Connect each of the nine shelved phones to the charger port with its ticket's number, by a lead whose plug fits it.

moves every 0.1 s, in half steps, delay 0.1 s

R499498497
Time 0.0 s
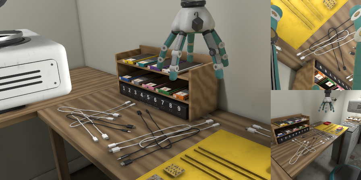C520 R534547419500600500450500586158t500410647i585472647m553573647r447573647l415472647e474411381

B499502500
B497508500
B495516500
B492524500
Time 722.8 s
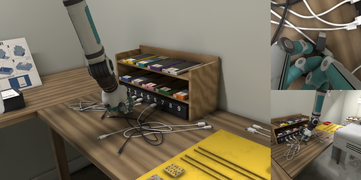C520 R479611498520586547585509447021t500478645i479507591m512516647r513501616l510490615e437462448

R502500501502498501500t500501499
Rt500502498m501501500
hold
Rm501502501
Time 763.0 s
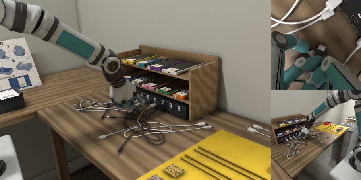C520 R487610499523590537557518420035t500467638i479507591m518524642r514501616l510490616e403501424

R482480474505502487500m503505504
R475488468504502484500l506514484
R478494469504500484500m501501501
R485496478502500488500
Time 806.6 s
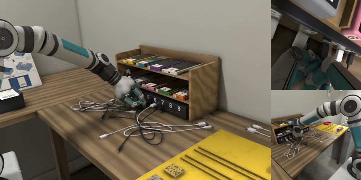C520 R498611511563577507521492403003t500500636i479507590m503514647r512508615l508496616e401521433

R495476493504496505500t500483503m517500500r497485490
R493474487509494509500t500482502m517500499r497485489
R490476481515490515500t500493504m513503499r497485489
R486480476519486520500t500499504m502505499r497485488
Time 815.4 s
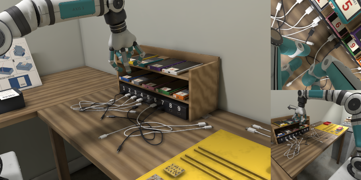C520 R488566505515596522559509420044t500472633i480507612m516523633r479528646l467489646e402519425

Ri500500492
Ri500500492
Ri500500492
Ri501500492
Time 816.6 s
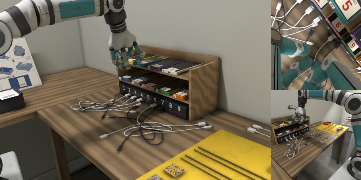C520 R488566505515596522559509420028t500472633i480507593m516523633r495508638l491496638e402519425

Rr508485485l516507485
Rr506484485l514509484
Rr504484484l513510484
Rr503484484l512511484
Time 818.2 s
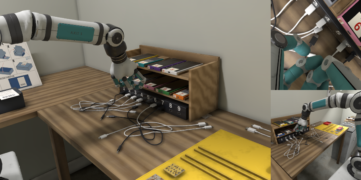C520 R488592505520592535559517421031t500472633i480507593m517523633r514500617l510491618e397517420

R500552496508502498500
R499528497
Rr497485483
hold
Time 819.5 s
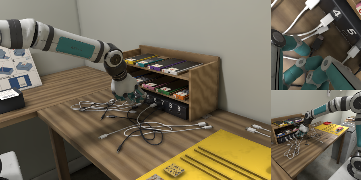C520 R488605505522589540559520422030t500472633i479507592m516522633r514501616l510491617e398517420

Rm492489491
Rm492490491
Rm493490490
Rm493491490r497488488
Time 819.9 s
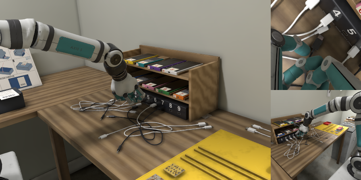C520 R488605505522589540559520422023t500472633i479507591m510513630r514500616l510491617e398517420

Rm492491490r497488488l505512488
Rm492491490r497488488
Rl505511488
Rm492491490r497488488
hold
R499500497m496496496r499495495l503505495
R502510501
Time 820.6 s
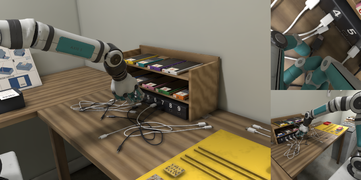C520 R488605505522589540559520422021t500472633i479507591m508510630r514500615l510490616e398517420

R505520507
R509530512501498498500m496496496l502505495
R509534512
R507530508
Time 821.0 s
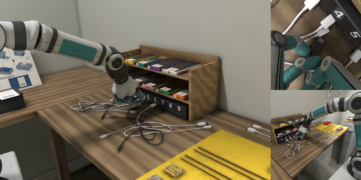C520 R490610507522589540560520422021t500472633i479507591m508510630r514500615l509490616e402518423

R504520505
R502512501
R501506498
hold
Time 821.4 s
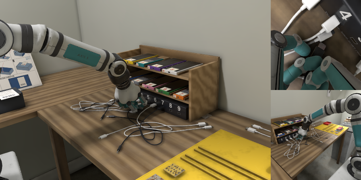C520 R491615508522589540560520422020t500472633i479507591m508510630r514500615l509490616e403519425

hold
R499498497
hold
Rt500505502
Rt500503504
Rt500503503
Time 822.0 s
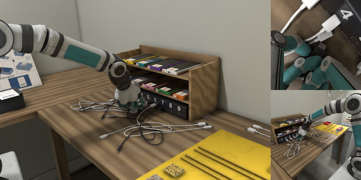C520 R491615508522589540560520422019t500474634i479507591m508510630r514500615l509490616e403519425

Rt500508498
Rt500510496
Rt500510496
Rt500509495
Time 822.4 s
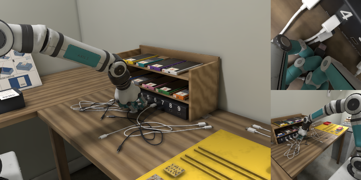C520 R491615508522589540560520423014t500482633i479507591m508510631r514500615l509490616e403519425

Rt500509495
Rm497496496
hold
hold
hold
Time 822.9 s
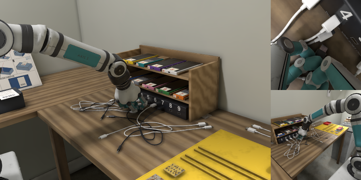C520 R491615508522589540560520422014t500484633i479507591m508513631r514500615l509490616e403519425

R499502497
hold
R499504497
hold
R499502497
R500494496
R500482496
R499472497
R499472497
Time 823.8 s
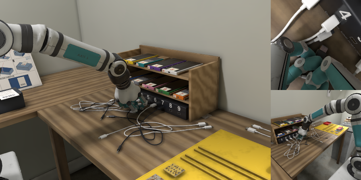C520 R491613508522589540560520422013t500485633i479507591m508513632r514500615l509490616e402519424

R499484497
hold
hold
hold
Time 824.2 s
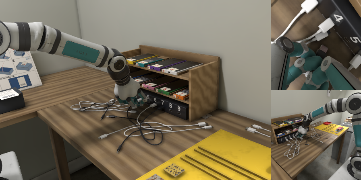C520 R491610508522589540560520422013t500485633i479507591m508513632r514500615l509490616e402519424

R493496484500498500500
R486494467500494500500
R478490449500492500500
R472490436500490500500
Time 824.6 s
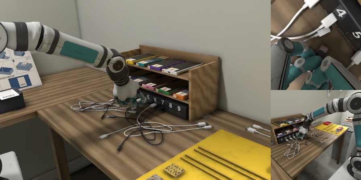C520 R489610503521589541562520424014t500485633i479507591m508513632r514500615l509490616e398517420

R467492431498492499500
R464496434498496499500
R463498438
R470498447
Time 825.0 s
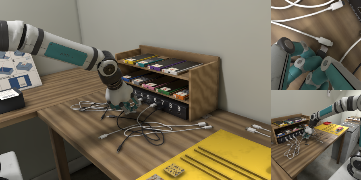C520 R482608491520589541566519427013t500485633i479507591m508513632r514500615l509490616e391515413

R490500481500502500500
R511500513499504502500
R520502530499504502500
R520500530
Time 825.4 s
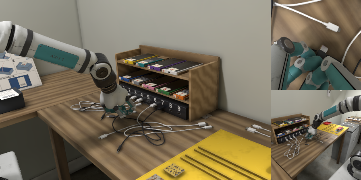C520 R481609487520589541564519426013t500485633i479507591m508513632r514500615l509490616e389515412

R512498516500502500500
hold
R499498497
hold
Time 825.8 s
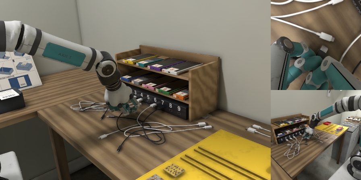C520 R483609490520589540563519425013t500486633i479507591m508513632r514500615l509490616e391515413

hold
R507498508499496497500
R514500519500494496500
R522504531498492495500
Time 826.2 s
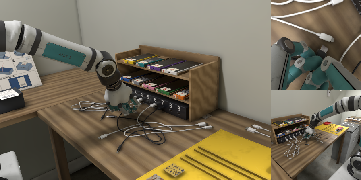C520 R483609491521589540564519426014t500485633i479507591m508513632r514500615l509490616e391515414

R523506536498490495500
R518508526500492496500
R509510512500496496500
R503508502
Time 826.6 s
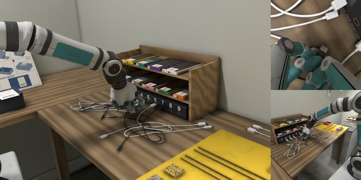C520 R488611498522589541570515430014t500485633i479507591m508513632r514500615l509490616e398517419

R499506497
hold
hold
hold
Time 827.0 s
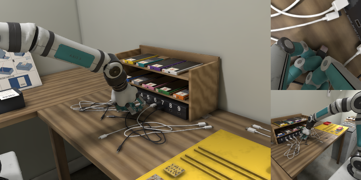C520 R488612499522589541570515430013t500485633i479507591m508514632r514500615l509490616e398517419

Rt500503497i501500502m498496497r500498498l501502499
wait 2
Rr500498499
hold
Rm499498499
Rl501502499
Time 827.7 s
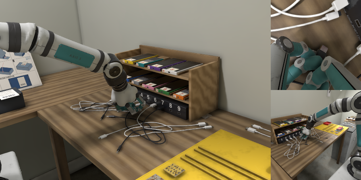C520 R488612499522589541570515430013t500485633i479507591m508513632r514501616l509490617e398517419

hold
Rm499497498
Rt500499500m500501500
Rm501500500
